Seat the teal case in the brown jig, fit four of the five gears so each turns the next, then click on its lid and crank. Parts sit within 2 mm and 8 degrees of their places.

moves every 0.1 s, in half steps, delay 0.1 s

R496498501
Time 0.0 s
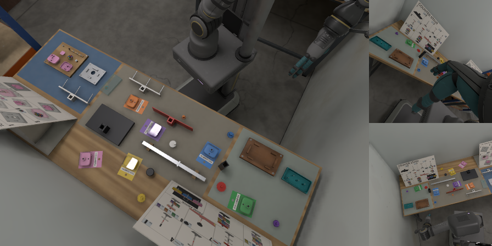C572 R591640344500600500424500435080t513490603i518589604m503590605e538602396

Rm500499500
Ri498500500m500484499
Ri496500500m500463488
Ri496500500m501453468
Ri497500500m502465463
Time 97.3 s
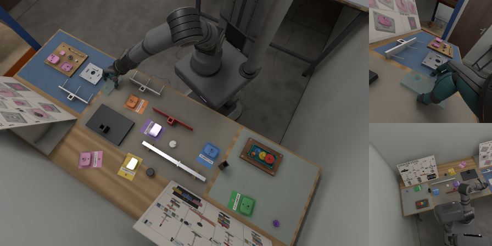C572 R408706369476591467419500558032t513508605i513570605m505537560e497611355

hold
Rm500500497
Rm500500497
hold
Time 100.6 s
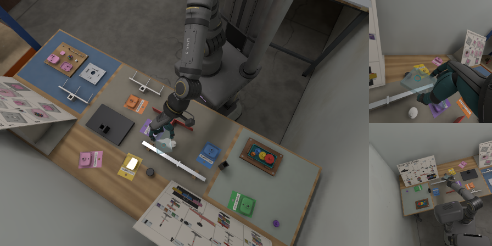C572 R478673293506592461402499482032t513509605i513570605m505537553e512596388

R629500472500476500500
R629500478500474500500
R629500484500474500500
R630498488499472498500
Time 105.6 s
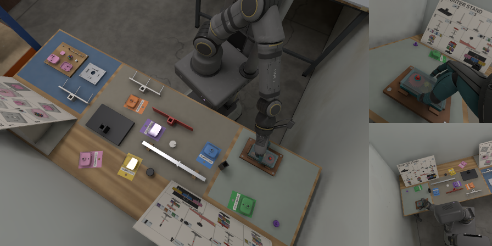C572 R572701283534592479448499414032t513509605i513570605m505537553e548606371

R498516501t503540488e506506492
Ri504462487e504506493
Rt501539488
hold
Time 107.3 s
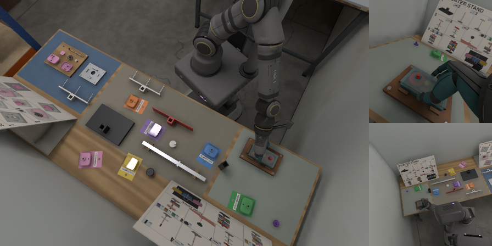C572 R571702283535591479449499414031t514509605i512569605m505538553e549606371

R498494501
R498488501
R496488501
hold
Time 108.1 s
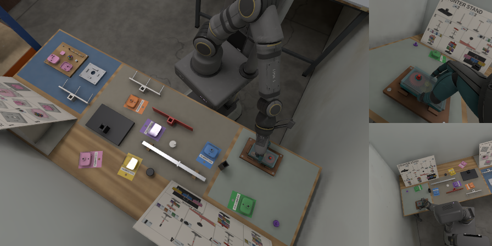C572 R571700283534592479449500414031t513509605i511569605m505538553e546605371

R498508501
R498510501
R498508499t504540487m500500499
hold
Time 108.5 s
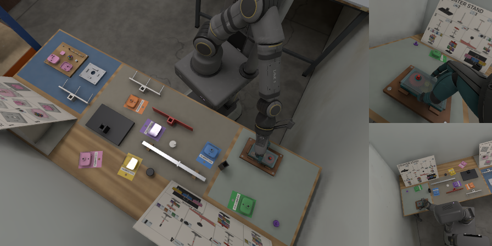C572 R572701283534592479449499414031t513509605i511568605m505538553e547606371

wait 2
Rt502521497i503480497
Rt500500501i500500501
Rt500499500i500501500
Rt500499500i500501500
R498502501t500499499i500502499
Rt500499500i500502500
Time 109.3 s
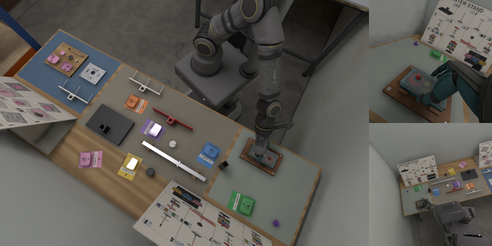C572 R571702283534592479449500414035t513506605i511570605m505538552e548606371

Rt499493499i500508500m500499504
Rt500492500i501509501m500498506
Rt499495500i501505500m500498506
Rt500499500m500500505
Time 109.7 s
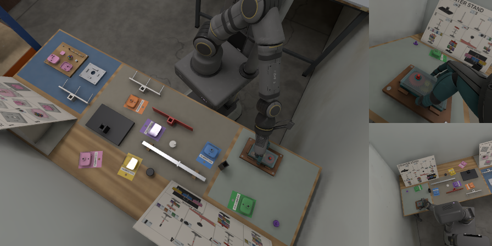C572 R571702283534592479448500414044t513500604i511578605m505536556e548606371

R498488501i501499500m500501504
R496468501t500501500m500501503
R490450501
R480444504e461476522
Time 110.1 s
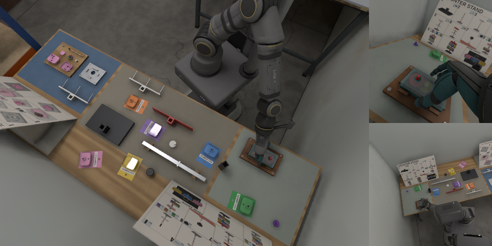C572 R572700283534592479449499414046t513499604i512579605m505536561e547605371

R478454504e466480521
R482472503e481488514
R490488501
hold
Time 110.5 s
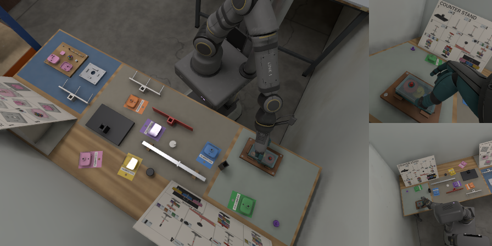C572 R569692283534592479448500414045t513499604i513579605m505537562e541602374

hold
hold
R498470501t500506500i500495500
R494440500t500512500i500489500e465484521
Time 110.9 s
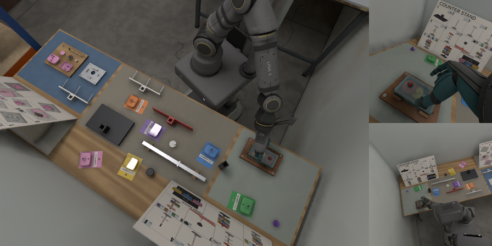C572 R568692283534592479448500414045t513500604i513579605m505537562e541601374

R473416500499500498500t500503500i500499500e445478531
R446414500499498496500t501510500i501490500m500500499e431478535
R411438497498498494500t500501500i500498500m500500501e422480532
R384468495496498493500t500503500i500496500m500500501
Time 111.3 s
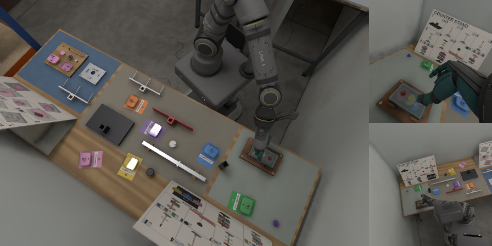C572 R563678283535591479449499414030t513510605i513569606m505537562e532598379

R366490492496500493500t500504500i500495500
R362498491496500495500t501518497i502481496m500500498
R361500490498500494500t500502500i500497500m500500499
R361500490496500495500t499496500i499506500m500500501
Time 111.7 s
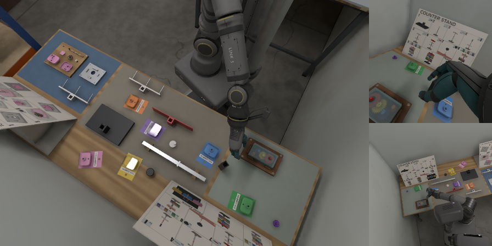C572 R541676282539589477449500414014t513519604i514557604m505537562e519596383

R361500496496500493500m500500501
R359500505496498495500t500496500
R361502517498498494500
R362504529498498494500
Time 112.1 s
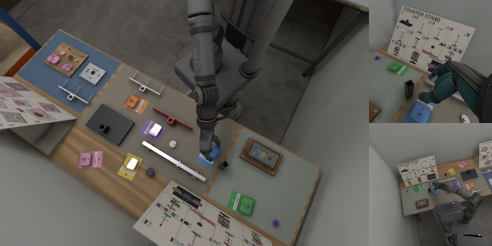C572 R518676282542587475450500413026t512512604i513566605m505537562e506597385

R365502538496500495500
R368500548496500495500
R372500555496500495500
R379504562496500493500
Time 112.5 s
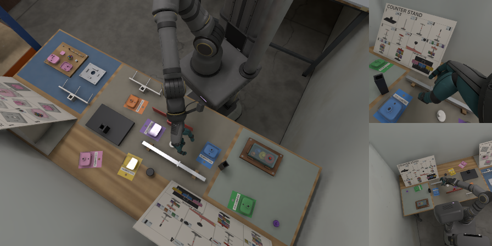C572 R495676288545585474450500413027t513512604i513567605m505537562e485606395

R387524563
R403550558498498494500e440592570
R433584541499498496500
R463606524
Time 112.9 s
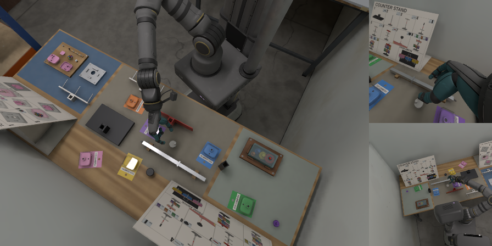C572 R478679298548583472451500413027t513512604i513567605m505537562e472620410

R486606508
R497588503
R501554502
hold
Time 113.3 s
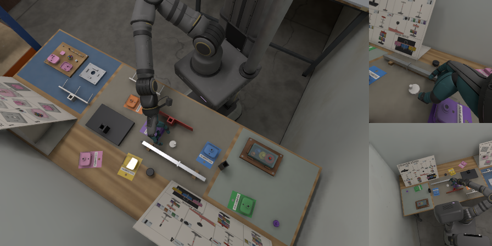C572 R474698300549582472451500413027t513512604i513567605m505537562e466628409

R500506500
hold
hold
hold
R512510492
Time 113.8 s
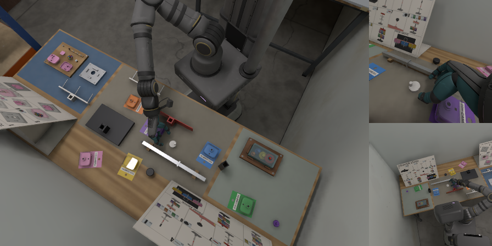C572 R474700301549583472451500413027t513512604i513567605m505537562e466627407

R526520484
R532526482
R528526483
R522524489
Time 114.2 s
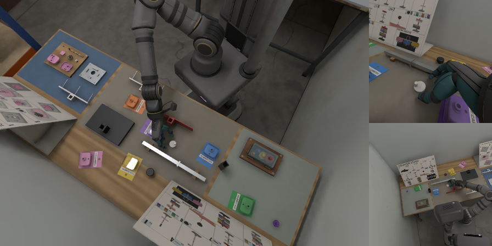C572 R477702298549583472451500413027t513512604i513567605m505537562e467624402

R518524490
hold
hold
R500502500
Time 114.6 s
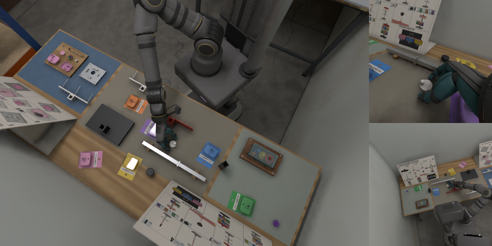C572 R481707297549583472451500413027t513512604i513567605m505537562e468621395

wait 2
Rt499503500i500497500
Rt500505500i500495500
hold
Rt499504500i500496500
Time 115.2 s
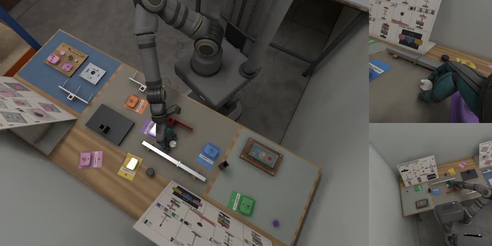C572 R481707297549583472451500413023t513514604i513564605m505537562e468621395

Rt499504500i500496500
Rt499504500i500496500
Ri500496500
Rt499504500i500496500
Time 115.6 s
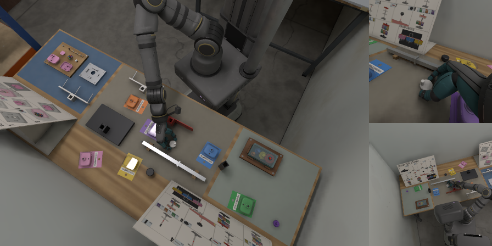C572 R481707297549583472451500413018t514518604i513560605m505537562e468620394

Rt499504500i500496500
Rt499500500i500499500
Rt499505499i500495499m500500499
Rt500510498i501490498m500500497
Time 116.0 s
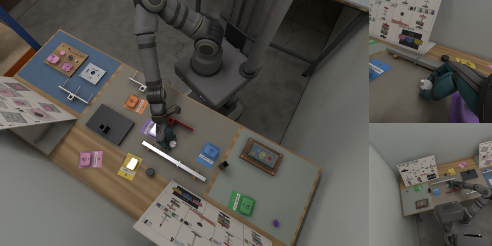C572 R481706297549583472451500413016t514519605i513559606m505537562e468620395

Rt500514496i501486496
Rt500513497m500500497
Rt500514497i502486497m500500497
Ri502487497
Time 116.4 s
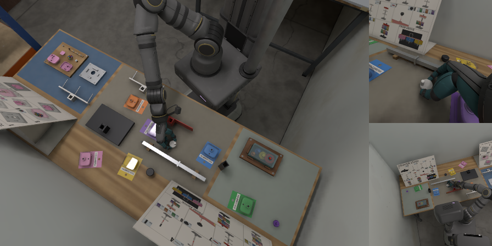C572 R481707297549583472451500413014t513521604i513557605m505537559e468620394

Rm500500497
hold
hold
R500480500m500500498
R500456500
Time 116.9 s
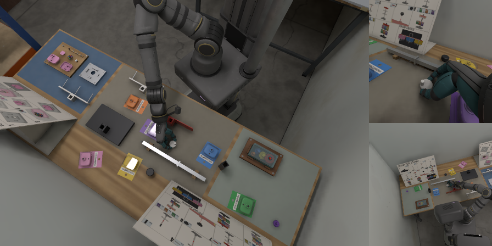C572 R481706297549583472451500413013t513521604i513557605m505537555e468620394

R498428501t501511497i502489497m500501498
R502412499t501507498i501493498
R525408493500494500500t501508498i501491498
R556416483499486498500t502510498i501490498e506500519
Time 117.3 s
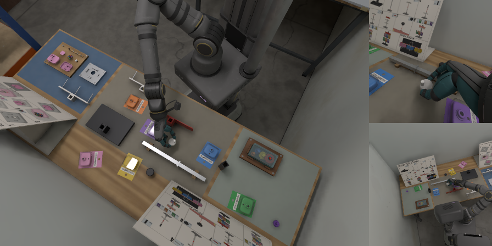C572 R481695296549583472451500413015t513520604i513558605m505538553e470620401

R588442474499478498500t501512497i501489497e498500488
R610470469499472498500t501513497i501487497e494496460
R622490469502468499500t501514497i501487496
R627498472502468499500
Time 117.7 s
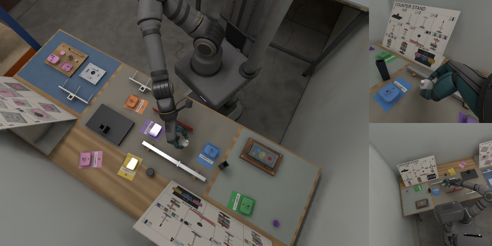C572 R496685292552583479463500407014t513520604i512557605m505538553e471618400

R629500478501468498500
R630500482499470498500
R631498484499470498500
R631498484500470500500
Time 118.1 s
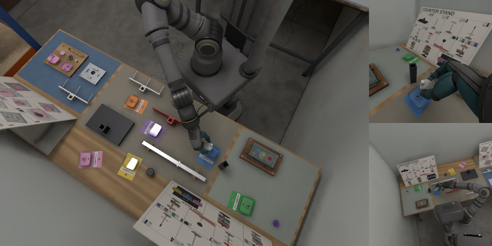C572 R519685288556583490481501402014t513520604i512557605m505538553e472616388

R630498482502470499500
R632500479502470499500
R631500477502468499500
R631500477500468500500
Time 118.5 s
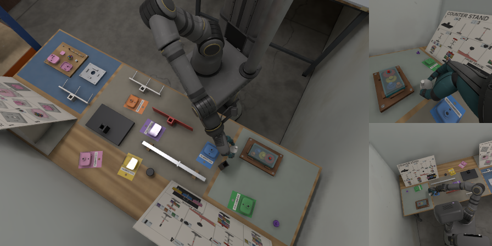C572 R542685285556583501499502400014t513520604i512557605m505538553e477614374

R631498477500468500500e534526406
R629500478500470500500
R623510478501472498500
R611522479501474498500
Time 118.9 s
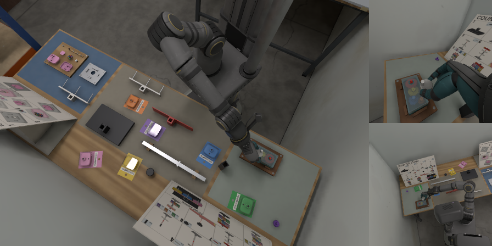C572 R564686281555583513518503402014t513520604i512557605m505538553e483617358

R575540486500482500500
R538552495
R510542499
Rt501512497i502489497
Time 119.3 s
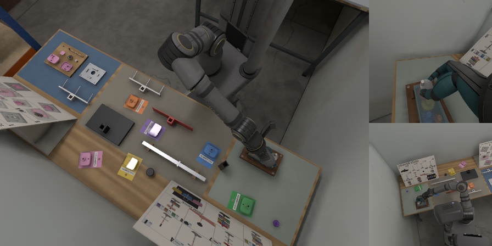C572 R577693279553583519528504404014t513520604i512557605m505538553e490623345

Rt501507499i501494499
Rt501506499i501495499
Rm500500501
hold
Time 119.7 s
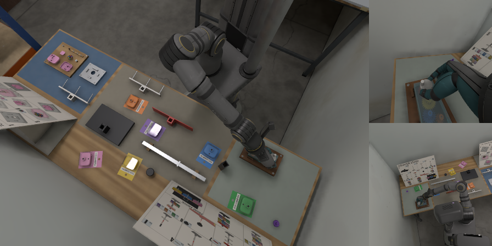C572 R577694279553583518527504404015t513520605i512558605m505538553e491624345

R496500501
hold
R498502499501500498500
R498504499
R498504499502500499500
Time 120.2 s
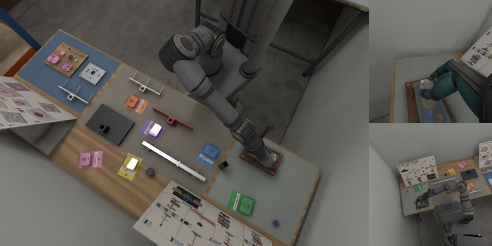C572 R577695279554582519527504404015t513520605i513558605m505538554e491624344

R498506501502500499500
R498508501
R498510501
hold
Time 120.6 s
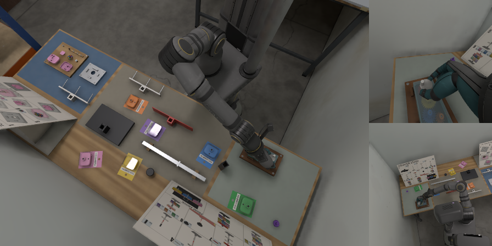C572 R577696279554582519527505404015t513520605i513558605m505538554e490625344

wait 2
Rt500505499i501496499
R498500501t500502500i500499500
Rt500499500i500501500
Rt500499500i500501500
Rt500498500i500502500
Rt500497500i500503500
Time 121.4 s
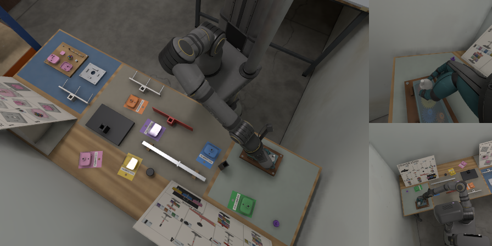C572 R577697279554582519527505404017t514518605i513559605m505538554e490626343

Rt500496500i500505500
hold
Ri499504500
hold
hold
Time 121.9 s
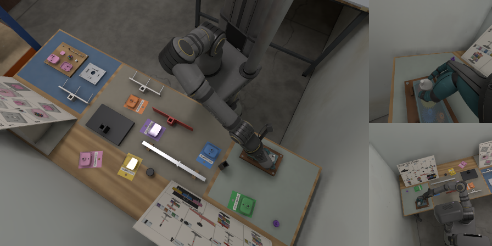C572 R577697279554582519527505404023t513514605i512563605m505538554e490626343

R498492501i500502500
R498486501
R498482501m500500501
R499482502i500499500m500499504
Rt499501500m500499506
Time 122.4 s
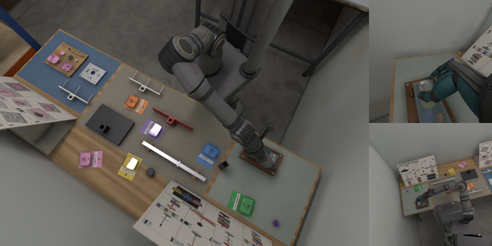C572 R577695279554582519527505404024t513514605i512565605m505538555e490625344

R499492502m500499506
hold
R498498501m500500502
hold
Rm500500501
R498490501498496501500t500506500i500495500
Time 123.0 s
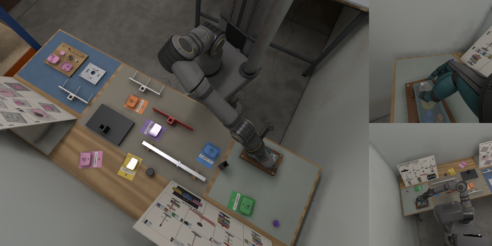C572 R577694279554582519527505404022t513515605i512564605m505536561e490625344

R498476501497492503500t500512500i500489500
R500472500493482506500t500506500i500493500
R502478499490472509500t501505499i501495499
R501490498489468512500t500501500i500498500
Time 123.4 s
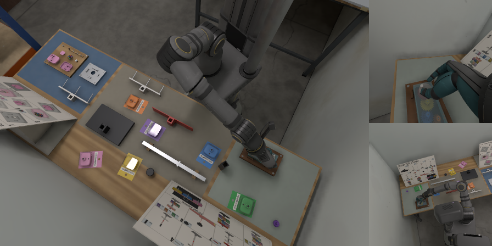C572 R577691279552583520532503405010t513523605i512556605m505536562e488626344

R499496498488470510500t500501500i500499500
R500498500492478507500t500505499i500495499m500500499
Rt500502500i500499500m500501500
Rt500502499i500499500
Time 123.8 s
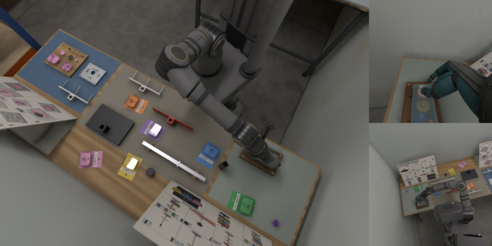C572 R577690279543587523547500412007t513525604i513554605m505536562e486632342

R498498501500498500500t500506498i501495499m500500499
Rt500499500i500501500m500500501
Rt500503499i500497499m499500500
Rt501507498i501494498m500500498
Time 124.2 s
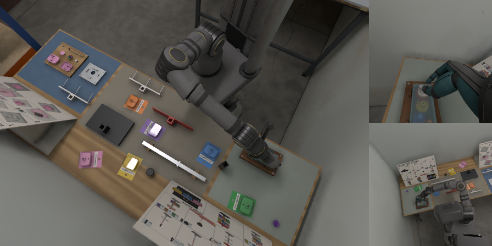C572 R577690278542588524549500413001t513530603i513550604m506537561e486633341

Rt501511497i502490497
Rm500500497
Rt499493502i499507502m500500502
Rt499491503i498507503m500500502
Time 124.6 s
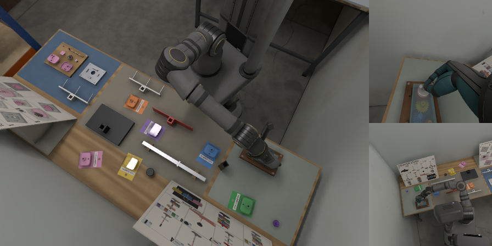C572 R577690278542588524550500413000t514536602i515545603m505537559e486633341

hold
Rm500500501
Rm500500501
hold
hold
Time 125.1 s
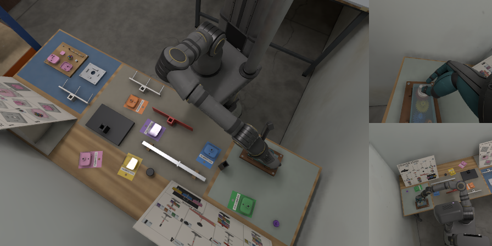C572 R577690279542588524550500413005t513527605i513552606m505537562e486633341

R499498502
hold
hold
R501498502
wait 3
R498512501e497508497
R498524501e498512494
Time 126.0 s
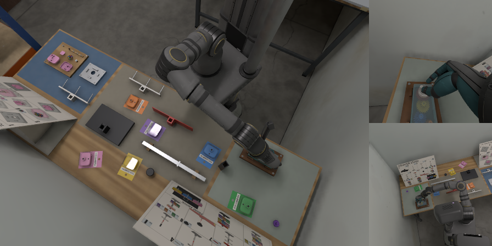C572 R577690279542588524549500413005t513527605i513552606m505537562e486633341

R499528502e498512494
R497522503e501510496
R496518501e501508496
R496518501e501506496
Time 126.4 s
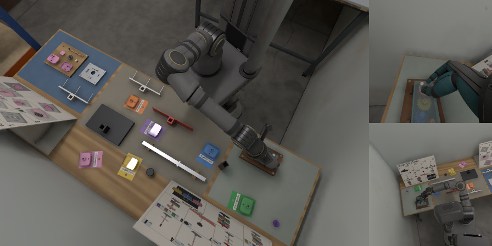C572 R577694279542588524550500413005t514527605i513552606m505537562e486634340

R498522501e503506495
R499524502501500502500t498500500e503506495
R499524502t497500500
Rt496500500
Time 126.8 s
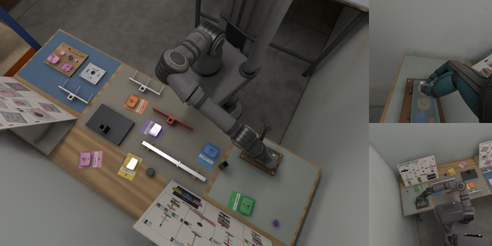C572 R577695279542587523549499413005t515527605i513552606m505537562e486635340

Rt495500500
Ri499499499
Rt494500500
Rt493500500
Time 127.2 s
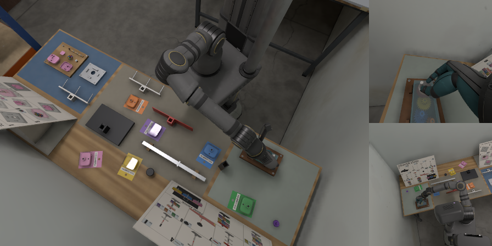C572 R577695279542587523549499413005t516527604i513552605m505537562e486635340

R499520502t493496500i499503500
R499504502t492489499i499510500
R498486501t491481499i499518500
R495464497t491473499i500525499
